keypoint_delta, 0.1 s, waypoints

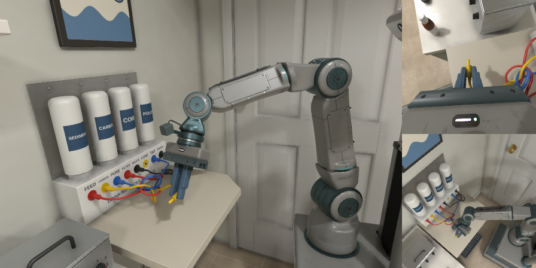R -79 316 538, -28 88 -39, -82 0 58, 12. Base. Camera 424, -2 29 96, 100 6 0

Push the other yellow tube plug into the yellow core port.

R536492549454496524482496520 B500500500
